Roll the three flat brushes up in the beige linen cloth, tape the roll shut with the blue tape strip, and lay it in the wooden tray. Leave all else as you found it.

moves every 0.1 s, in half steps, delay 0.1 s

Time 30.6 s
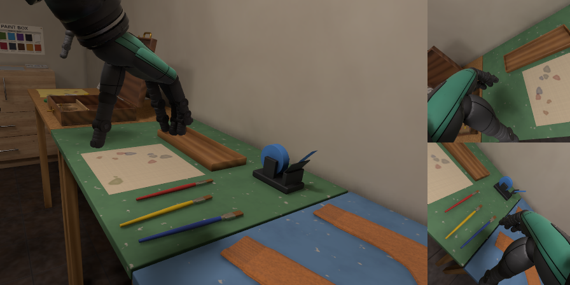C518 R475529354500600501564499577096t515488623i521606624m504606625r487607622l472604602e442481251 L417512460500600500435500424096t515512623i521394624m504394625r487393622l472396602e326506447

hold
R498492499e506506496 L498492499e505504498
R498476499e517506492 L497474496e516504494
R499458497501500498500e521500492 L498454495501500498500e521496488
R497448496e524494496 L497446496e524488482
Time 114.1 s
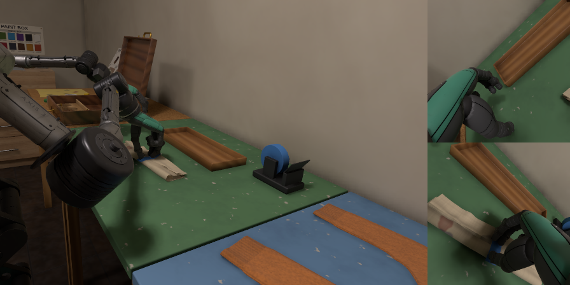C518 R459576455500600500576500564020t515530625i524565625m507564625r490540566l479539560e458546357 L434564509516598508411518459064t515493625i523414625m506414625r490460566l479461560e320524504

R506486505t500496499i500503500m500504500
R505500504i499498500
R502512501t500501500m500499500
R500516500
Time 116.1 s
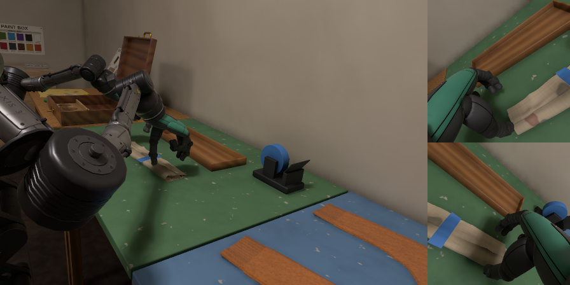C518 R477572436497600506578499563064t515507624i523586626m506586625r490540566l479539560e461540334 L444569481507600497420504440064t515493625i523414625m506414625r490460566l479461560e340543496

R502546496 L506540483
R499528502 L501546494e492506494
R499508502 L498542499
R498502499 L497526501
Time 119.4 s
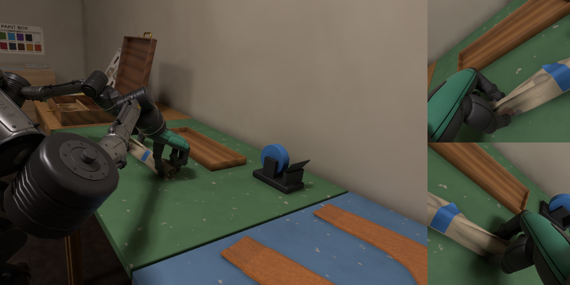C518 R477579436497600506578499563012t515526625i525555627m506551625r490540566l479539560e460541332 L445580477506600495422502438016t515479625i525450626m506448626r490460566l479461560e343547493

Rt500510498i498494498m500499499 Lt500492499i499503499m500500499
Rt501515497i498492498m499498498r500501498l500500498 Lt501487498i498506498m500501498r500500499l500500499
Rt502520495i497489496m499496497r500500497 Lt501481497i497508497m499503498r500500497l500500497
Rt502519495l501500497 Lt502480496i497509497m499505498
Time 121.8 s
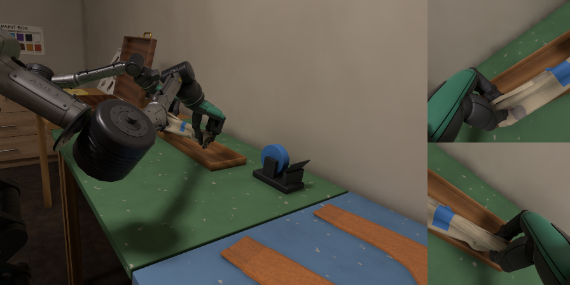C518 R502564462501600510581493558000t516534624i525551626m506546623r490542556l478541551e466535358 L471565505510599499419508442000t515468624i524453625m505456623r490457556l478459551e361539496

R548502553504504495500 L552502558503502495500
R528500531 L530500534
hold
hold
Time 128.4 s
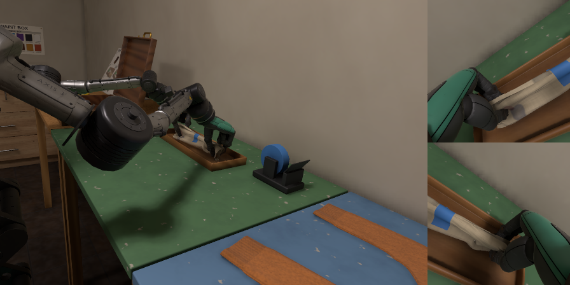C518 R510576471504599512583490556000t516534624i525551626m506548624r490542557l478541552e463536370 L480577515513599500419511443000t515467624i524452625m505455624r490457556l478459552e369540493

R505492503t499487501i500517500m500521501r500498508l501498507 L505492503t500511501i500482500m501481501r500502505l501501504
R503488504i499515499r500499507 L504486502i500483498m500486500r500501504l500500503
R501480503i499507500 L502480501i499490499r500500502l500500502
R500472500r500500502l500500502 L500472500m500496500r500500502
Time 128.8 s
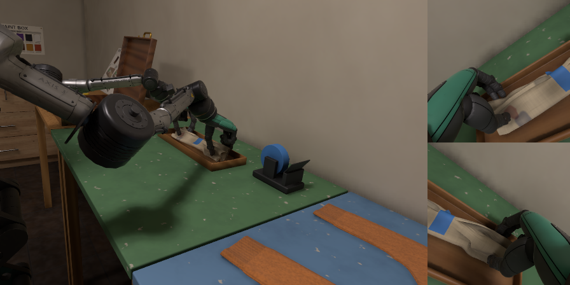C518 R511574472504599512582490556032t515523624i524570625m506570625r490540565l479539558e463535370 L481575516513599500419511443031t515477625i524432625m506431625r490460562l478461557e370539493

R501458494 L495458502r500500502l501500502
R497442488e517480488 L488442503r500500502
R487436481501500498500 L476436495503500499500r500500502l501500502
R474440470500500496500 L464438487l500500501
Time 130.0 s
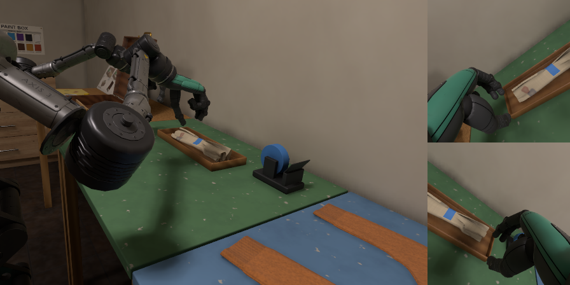C518 R488546450520597514580475555035t515522624i524571626m506571625r490540566l479539560e467534350 L452547502520597514420525445034t515478625i523429626m506429625r490460566l479461560e346535502

hold
hold
hold
hold
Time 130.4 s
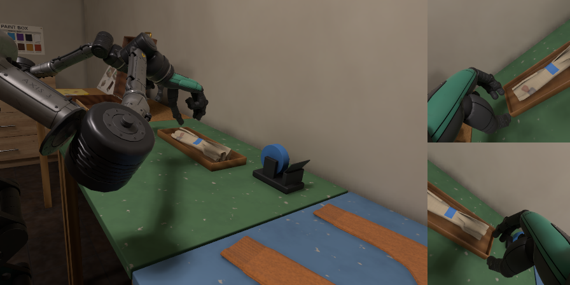C518 R488546450519597514580476555035t515522624i524571626m506571625r490540566l479539560e467535349 L452547502520597514420524445034t515478625i523429626m506429625r490460566l479461560e344535502

R496498498 L498496499
R496496498 L498496499
hold
hold
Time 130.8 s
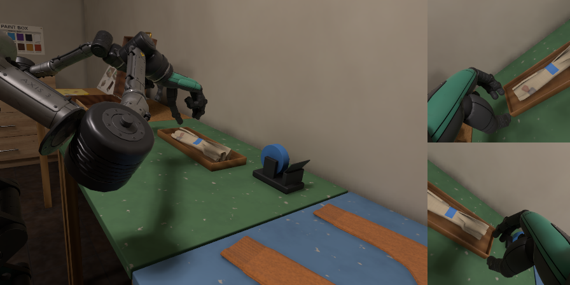C518 R487545450519597514580476555035t515522624i524571626m506571625r490540566l479539560e467535349 L452546502520597514420524445034t515478625i523429626m506429625r490460566l479461560e344535502

hold
hold
hold
hold
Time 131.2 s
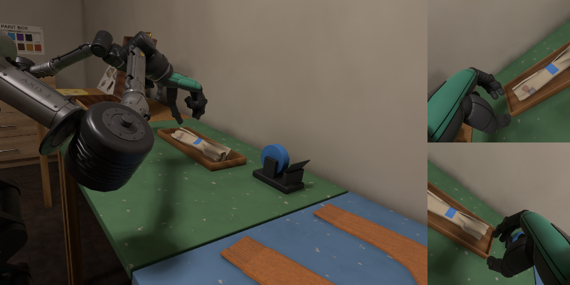C518 R487545450519597514580476555035t515522624i524571626m506571625r490540566l479539560e467534349 L452546502520597514420524445034t515478625i523429626m506429625r490460566l479461560e344535502

hold
hold
hold
hold
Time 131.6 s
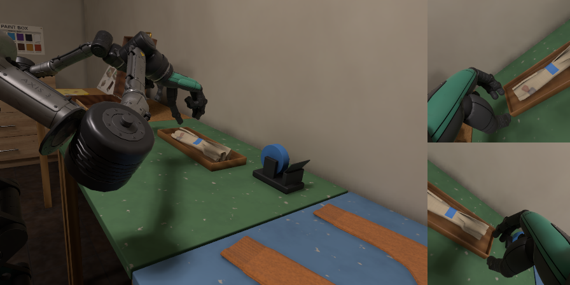C518 R487545450519597514580476555035t515522624i524571626m506571625r490540566l479539560e467534349 L452546502520597514420524445034t515478625i523429626m506429625r490460566l479461560e344535502

done
